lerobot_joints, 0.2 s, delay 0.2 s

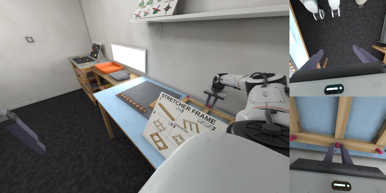R joints 69 94 -100 42 -73 61 -140, 187 -856 844, -1 -21 -98, 100 -5 0, 27. L joints 111 31 -88 99 -70 100 -110, 426 113 1087, 0 0 -100, 0 100 0, 128. Torso joints 365. Base. Head -45 35. Camera 132 -62 1352, 58 -58 -57, -71 -71 0
{"right_j1.pos": 69.1, "right_j2.pos": 94.1, "right_j3.pos": -100.3, "right_j4.pos": 42.0, "right_j5.pos": -72.9, "right_j6.pos": 61.1, "right_j7.pos": -140.5, "right_grip.pos": 21, "left_j1.pos": 110.7, "left_j2.pos": 31.0, "left_j3.pos": -87.5, "left_j4.pos": 99.0, "left_j5.pos": -70.3, "left_j6.pos": 99.8, "left_j7.pos": -109.8, "left_grip.pos": 100, "t1.pos": 365.3, "forward.pos": 0.0, "left.pos": 0.0, "turn_left.pos": 0.0, "pan.pos": -44.9, "tilt.pos": 35.0}

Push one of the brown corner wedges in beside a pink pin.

{"right_j1.pos": 71.1, "right_j2.pos": 97.0, "right_j3.pos": -92.3, "right_j4.pos": 44.8, "right_j5.pos": -81.3, "right_j6.pos": 67.4, "right_j7.pos": -138.9, "right_grip.pos": 21, "left_j1.pos": 110.7, "left_j2.pos": 31.0, "left_j3.pos": -87.5, "left_j4.pos": 99.0, "left_j5.pos": -70.3, "left_j6.pos": 99.8, "left_j7.pos": -109.9, "left_grip.pos": 100, "t1.pos": 365.3, "forward.pos": 0.2, "left.pos": 0.0, "turn_left.pos": 0.0, "pan.pos": -44.9, "tilt.pos": 35.0}
